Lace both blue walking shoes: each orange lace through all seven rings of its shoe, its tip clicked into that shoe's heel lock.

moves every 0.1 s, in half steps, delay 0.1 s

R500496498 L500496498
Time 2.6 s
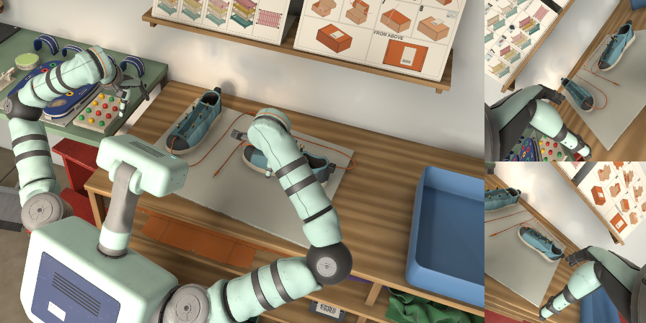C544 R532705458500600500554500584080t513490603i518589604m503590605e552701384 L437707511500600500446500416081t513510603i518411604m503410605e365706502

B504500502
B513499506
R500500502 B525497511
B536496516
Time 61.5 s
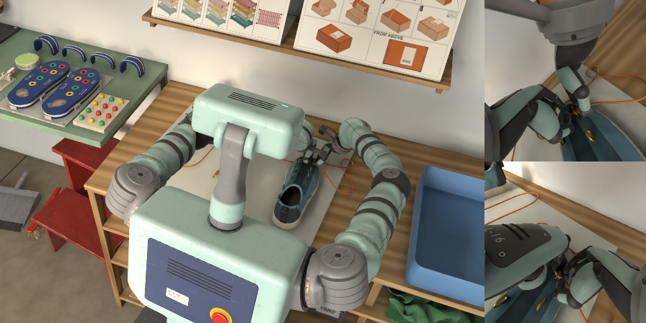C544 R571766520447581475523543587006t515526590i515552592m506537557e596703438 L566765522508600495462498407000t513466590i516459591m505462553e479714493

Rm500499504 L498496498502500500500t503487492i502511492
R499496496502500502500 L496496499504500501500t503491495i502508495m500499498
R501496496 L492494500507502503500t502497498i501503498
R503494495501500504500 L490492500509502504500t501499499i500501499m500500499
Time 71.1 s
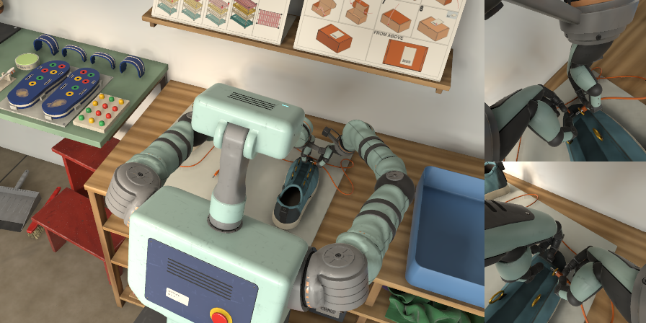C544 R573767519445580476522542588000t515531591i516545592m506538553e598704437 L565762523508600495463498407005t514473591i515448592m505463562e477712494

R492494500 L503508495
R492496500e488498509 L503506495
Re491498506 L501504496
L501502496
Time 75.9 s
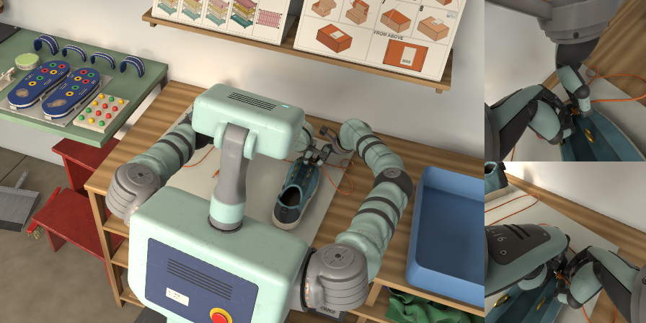C544 R571766520445580475522542588006t515526591i515553592m506537560e597703437 L566765522508600495463498407000t515468590i516457592m505462553e479714493

hold
hold
L496496499
L494496499
L494496499
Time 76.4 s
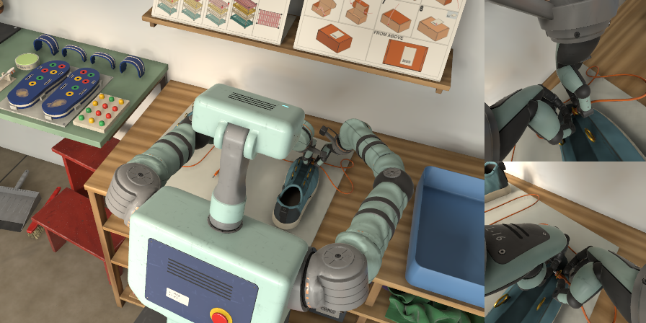C544 R571766520445580475522542588006t514526591i515552591m506537562e597703437 L566765522508600495463498407000t515468590i516457592m505462553e479714493

L494496499
hold
L496496499
hold
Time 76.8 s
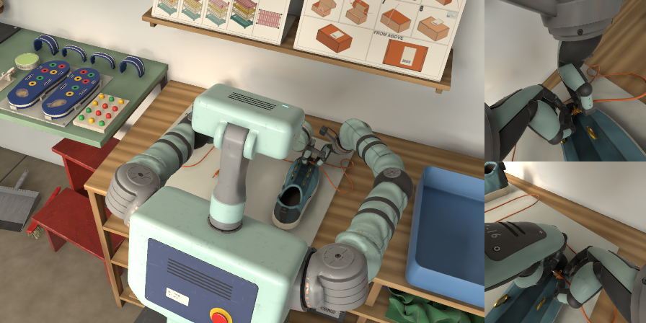C544 R571766520445580475522542588006t514526591i515552591m506537562e597703437 L565765522508600495463499407000t515468590i516457592m505462553e478714494

L498496498
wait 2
R501496496502500502500 L496494499502502502500
R503496495503500503500 L494494499504502501500
R505494495501500506500 L492494500507502503500
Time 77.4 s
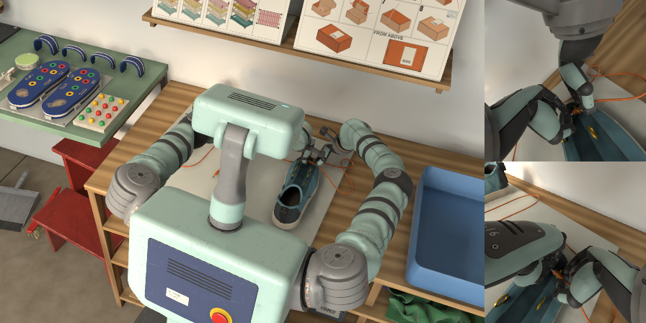C544 R571766519445580476522542588006t514526591i515552591m506537562e598703437 L565765523507600496462499407000t515468590i516457592m505462553e477714494

R507492494504500507500 L492492500509502504500
R511492493505500511500 L492490500514502507500
R515490495505500515500 L492490500517504511500
R518488496505500515500 L494490499517504513500
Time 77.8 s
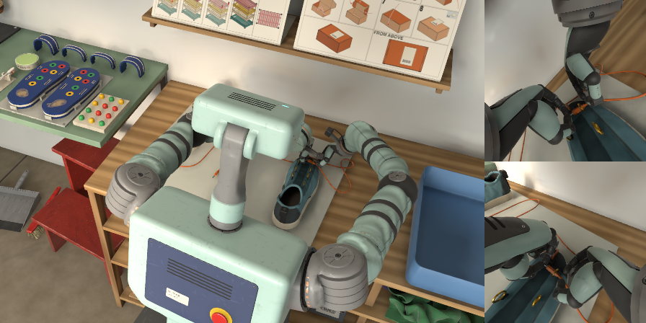C544 R573765519440577478519541589006t514526591i515552591m506537562e600704435 L563764523504600503461505408000t515468590i516457592m505462553e477713494

R517488494505500513500 L496490499515504511500
R509490496504500507500 L497492497508502506500
hold
R497496497
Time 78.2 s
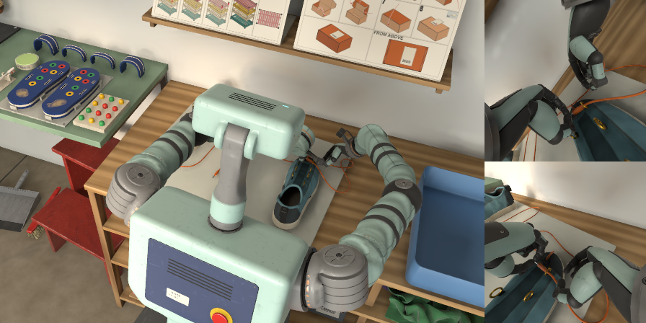C544 R577764519433572481516539591006t514526591i515552591m506537562e602707433 L562762524497599513458511410000t515468590i516457592m505462553e478712494

R497498497500500500500e492516502
Re490518502
L498498498
hold
